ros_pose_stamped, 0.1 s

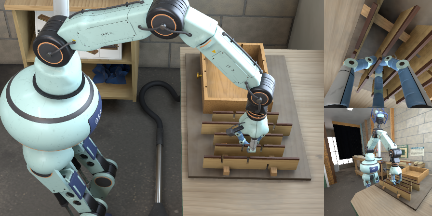R 599 -72 864, 0 -1 -100, -13 99 -1, 1, tips 0 -11 144, 5 5 142, -5 5 142. Base. Camera 463 -1211 2189, -9 69 -72, 99 15 2
pose: {position: {x: 0.5988, y: -0.0720, z: 0.8641}, orientation: {x: 0.066, y: -0.998, z: 0.003, w: 0.003}}
gripper: {position: 0.0008}
thumb: {thumb_x: 0.0000, thumb_y: -0.0109, thumb_z: 0.1444}
index: {index_x: 0.0051, index_y: 0.0050, index_z: 0.1425}
middle: {middle_x: -0.0052, middle_y: 0.0050, middle_z: 0.1425}
base: {forward: 0.0000, left: 0.0000, turn_left: 0.000}

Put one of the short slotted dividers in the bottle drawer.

pose: {position: {x: 0.5988, y: -0.0720, z: 0.8644}, orientation: {x: 0.066, y: -0.998, z: 0.003, w: 0.003}}
gripper: {position: 0.0309}
thumb: {thumb_x: 0.0000, thumb_y: 0.0163, thumb_z: 0.1253}
index: {index_x: -0.0235, index_y: -0.0131, index_z: 0.1147}
middle: {middle_x: 0.0234, middle_y: -0.0131, middle_z: 0.1147}
base: {forward: -0.0001, left: 0.0000, turn_left: 0.000}
